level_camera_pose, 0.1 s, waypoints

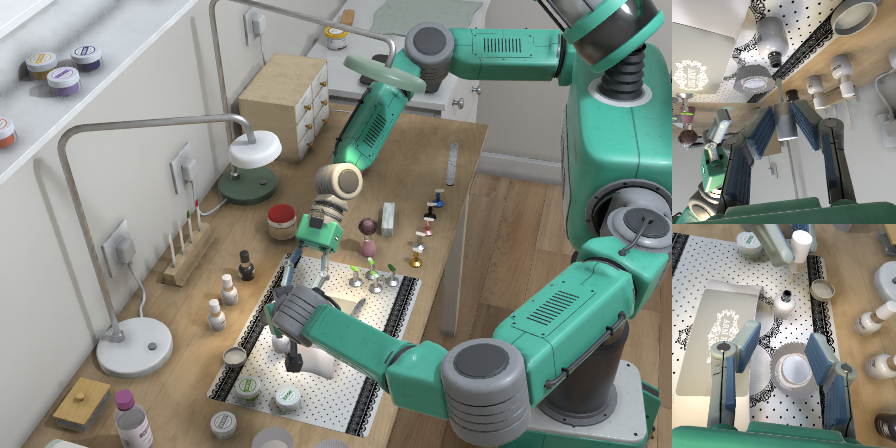R -104 1038 1069, -35 57 -74, -90 0 43, 45. L -139 1017 981, -27 68 68, -93 0 -37, 19. Base. Camera 1121, -2 64 77, 100 4 0
R474760517465557426410500543045 L465754495473568568407500463019 B500500500

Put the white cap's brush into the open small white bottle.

L465757496473568568407500464000
